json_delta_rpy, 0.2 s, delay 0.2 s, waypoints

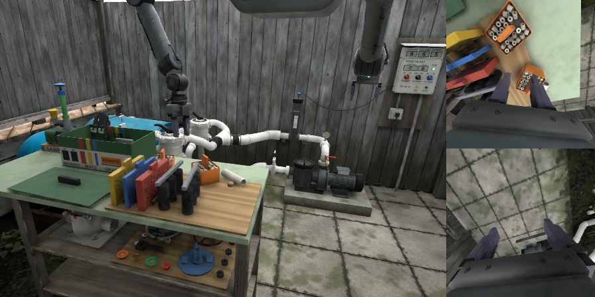R 583 -279 1158, 0 0 -100, 0 100 0, 94. L 7 396 1038, -11 -13 -99, 92 -40 -5, 42. Base. Camera -905 -215 1373, 85 39 -35, 42 -91 2

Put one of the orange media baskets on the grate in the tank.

{"right": {"position": {"x": 0.0, "y": -0.1, "z": 0.0}}, "left": {"position": {"x": 2.5, "y": -76.1, "z": 0.0}, "rotation": {"roll": -9.9, "pitch": 1.4, "yaw": -10.6}}, "base": {"forward": 0.1, "left": -0.1, "turn_left": 0.0}}
